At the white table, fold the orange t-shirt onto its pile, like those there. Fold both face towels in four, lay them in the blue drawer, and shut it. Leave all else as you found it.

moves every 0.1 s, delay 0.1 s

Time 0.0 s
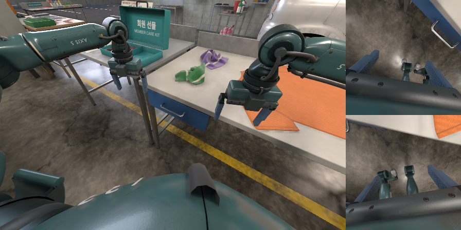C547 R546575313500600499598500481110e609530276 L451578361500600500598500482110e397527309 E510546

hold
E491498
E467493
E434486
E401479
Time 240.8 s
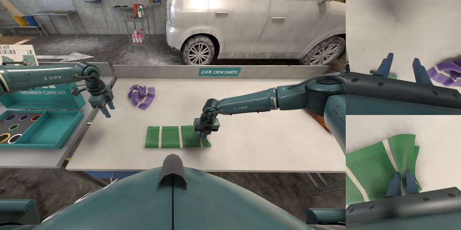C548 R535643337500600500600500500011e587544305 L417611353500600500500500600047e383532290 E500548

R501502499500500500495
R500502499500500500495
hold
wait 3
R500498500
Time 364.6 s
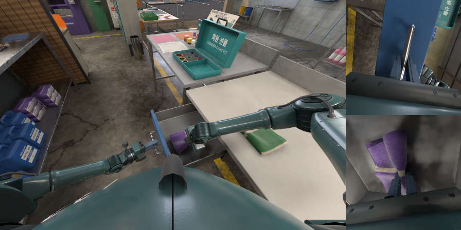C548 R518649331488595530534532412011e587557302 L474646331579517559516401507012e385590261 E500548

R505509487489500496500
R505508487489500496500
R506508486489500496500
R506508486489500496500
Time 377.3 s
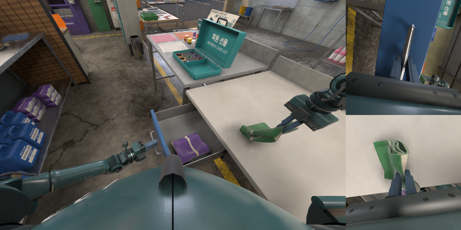C548 R600596317489599506529509405010e629538243 L474645331579517559516401507012e385590261 E500548

R485470511499510500500e496488516
R483473512499510500500
R482476513499510500500
R480480514500511500500
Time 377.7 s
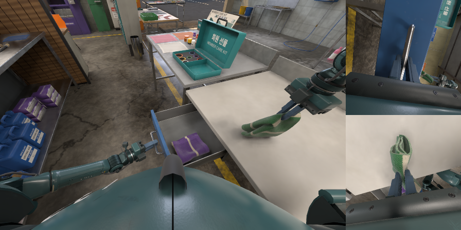C548 R594583323490599506517507402009e628533251 L474646331579517559516401507012e385590261 E500548

R477483515501513500500
R475485515501514500500
R472487516501514500500
R470489516501514500500
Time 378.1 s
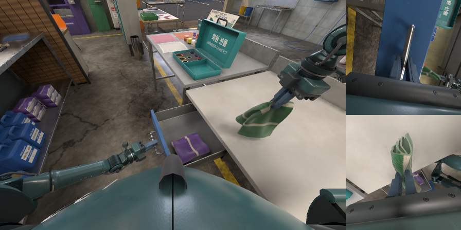C548 R584576329492599508498507400009e625528260 L474646331579517559516401507012e385590261 E500548

R470491516501513501500e486483524
R470494515501513501500e485485524
R470496515501513500500e484490525
R470499514501513500500e483490524
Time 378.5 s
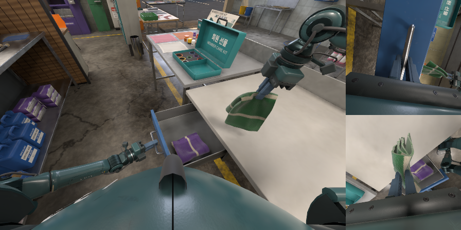C548 R571571336493599510479509403009e619522271 L474646331579517559516401507012e385590261 E500548

R469500514502513500500
R469500513502512500500
R468501513502512500500
R468501513502512500500
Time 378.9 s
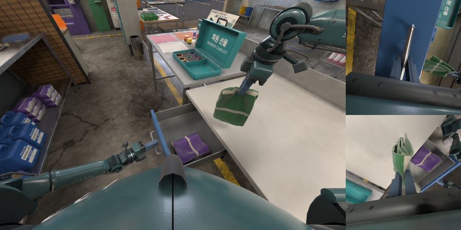C548 R558571342496599513461510408009e611518281 L474646331579517559516401507012e385590261 E500548

R468501512502511500500
R469501511502511500500
R468502511502512501500
R469502512502513500500e472492519
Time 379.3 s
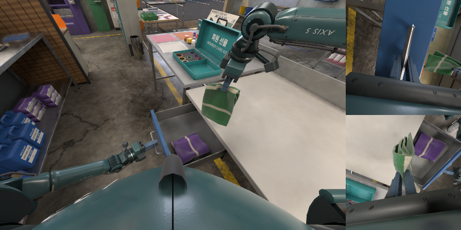C548 R544572347499599516447513416009e601515291 L474646331579517559516401507012e385590261 E500548

R469503512502513499500e470492518
R467506511502513499500e468495518
R466509510503513499500
R467512510503513499500
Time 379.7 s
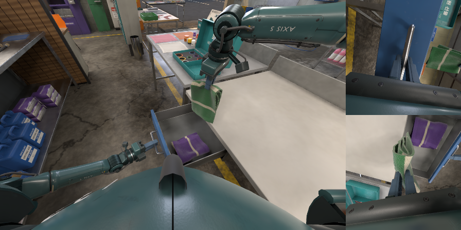C548 R530573353503598518432515428009e588512299 L474646331579517559516401507012e385590261 E500548

R469514511503514499500
R474517512503514499500
R481518513502513499500
R487521514502512498500
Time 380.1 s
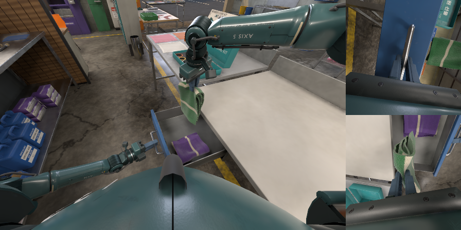C548 R516579357509597521420519444009e574514306 L474646331579517559516401507012e385590261 E500548

R492524514502511497500
R494526512502510497500
R495525510502509497500
R497522508502507497500
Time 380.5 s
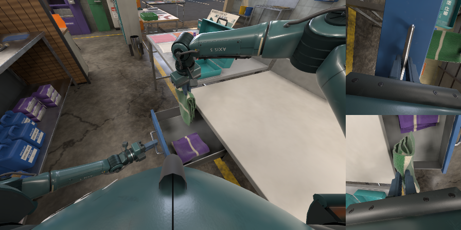C548 R512590363516596521412524458009e563519310 L474646331579517559516401507012e385590261 E500548

R498517506502505498500
R499509503
R500503501
R500500500500501500500
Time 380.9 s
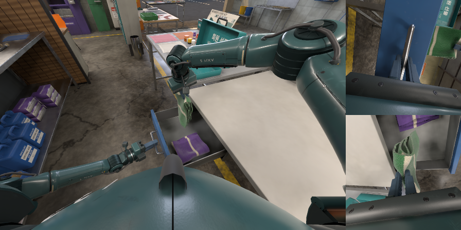C548 R511597365521595521410527465009e558524311 L474646331579517559516401507012e385590261 E500548

hold
hold
hold
hold
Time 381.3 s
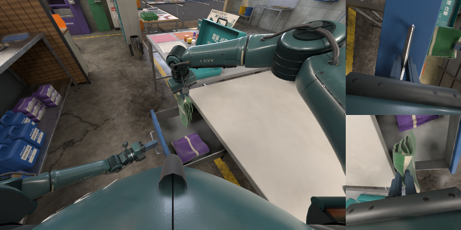C548 R511597365521595521410527466009e558524311 L474646331579517559516401507012e385590261 E500548

hold
hold
hold
hold
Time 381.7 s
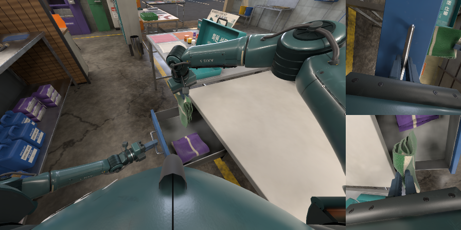C548 R511597365521595521410527466009e558524311 L474646331579517559516401507012e385590261 E500548

hold
hold
hold
hold
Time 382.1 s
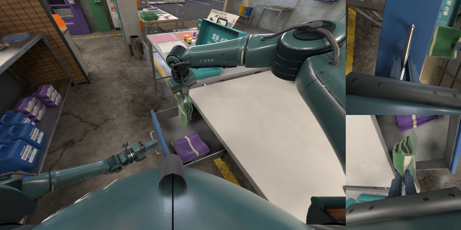C548 R511597365521595521410527466009e558524311 L474646331579517559516401507012e385590261 E500548

hold
hold
R502502502
R504506503501500499500
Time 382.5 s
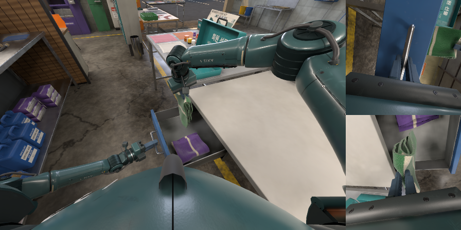C548 R511597365521595521410527466009e558524311 L474646331579517559516401507012e385590261 E500548

R507509505
R508511506501501498500
R509514506501501498500
R509516506501500498500
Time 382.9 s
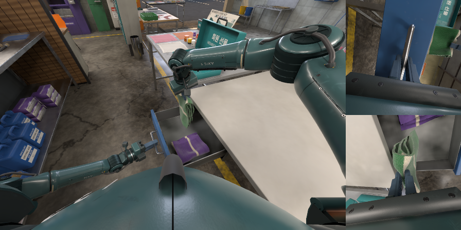C548 R513600367522595522410529466009e558526312 L474646331579517559516401507012e385590261 E500548

R510515507501500498500
R509515506501500498500
R510516505501500497500
R511516506501500497500
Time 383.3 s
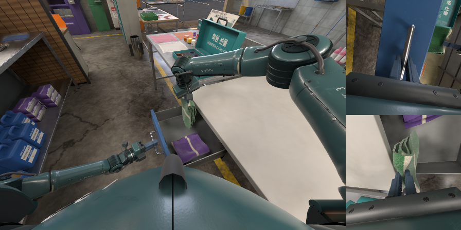C548 R518608370525594523411532466009e558530312 L474646331579517559516401507012e385590261 E500548

R511516506501500497500
R509516505502500497500
R505517503
R500517501501500498500
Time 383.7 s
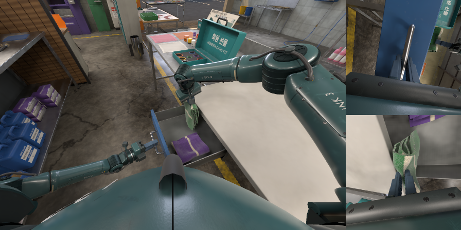C548 R522615372529593524413536467009e557534313 L474646331579517559516401507012e385590261 E500548

R496516499501501498500
R492516497501501498500
R489513496
R486511495500500500500
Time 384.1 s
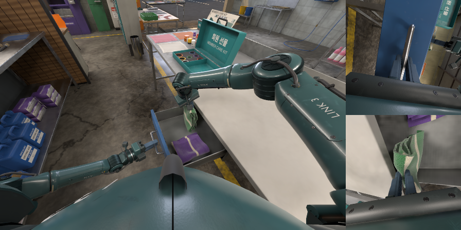C548 R521622372532591525414539468009e553539313 L474646331579517559516401507012e385590261 E500548

R483509494500500501500
R483509493500500501500
R483510493499500502500
R484511494499500503500e489504499
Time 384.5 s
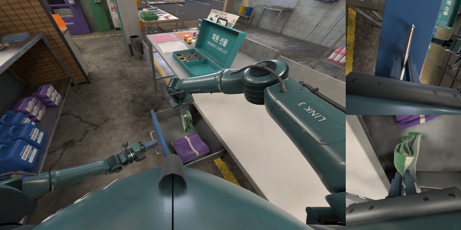C548 R514627369531592525413538467009e549542313 L474646331579517559516401507012e385590261 E500548

R485512494499500504500e492505499
R486512494499500504500
R487513495498500504500
R488511496498500504500
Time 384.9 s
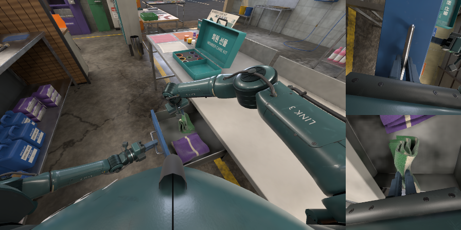C548 R508632367526594523412533467009e545545312 L474646331579517559516401507012e385590261 E500548

R491509497499500503500
R493507498500500502500
hold
R499501499500500501500
